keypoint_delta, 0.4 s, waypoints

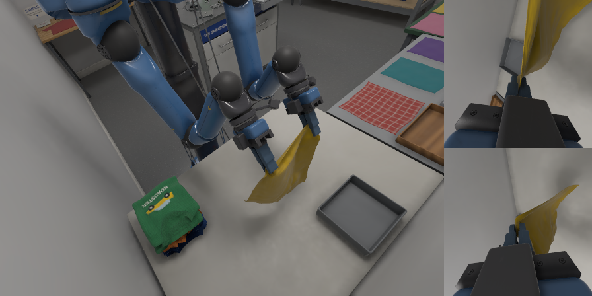R 46 476 301, 38 74 -55, -48 67 57, 9. L 195 518 438, 32 77 -55, -57 62 53, 6. Base. Camera 796, -13 78 61, 99 16 0

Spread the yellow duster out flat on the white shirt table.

R497524493495509510506501510 L508490490522497509511504513 B500500500
